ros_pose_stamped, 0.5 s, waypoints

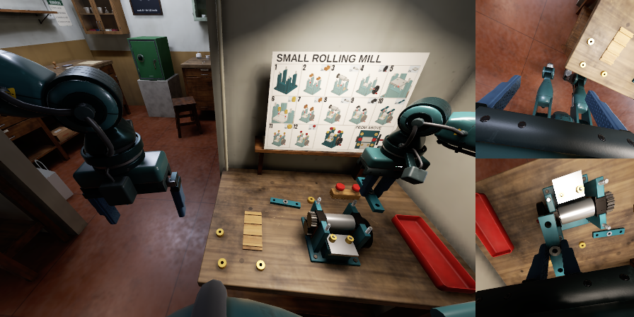R 382 -390 199, 1 0 -100, 26 97 0, 21. L 330 130 270, -1 0 -100, 0 -100 0, 110. Base. Camera 115 -10 549, 78 -9 -61, -12 -99 0
right_pose: {position: {x: 0.3819, y: -0.3898, z: 0.1988}, orientation: {x: 0.132, y: 0.991, z: 0.002, w: 0.005}}
right_gripper: {position: 0.0214}
left_pose: {position: {x: 0.3303, y: 0.1301, z: 0.2698}, orientation: {x: 1.000, y: 0.000, z: -0.003, w: 0.002}}
left_gripper: {position: 0.1100}
base: {forward: 0.0000, left: 0.0000, turn_left: 0.000}

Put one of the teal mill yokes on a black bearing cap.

right_pose: {position: {x: 0.3552, y: -0.3734, z: 0.1672}, orientation: {x: 0.102, y: 0.995, z: 0.001, w: 0.001}}
right_gripper: {position: 0.0000}
left_pose: {position: {x: 0.3300, y: 0.1299, z: 0.2699}, orientation: {x: 1.000, y: 0.000, z: -0.003, w: 0.002}}
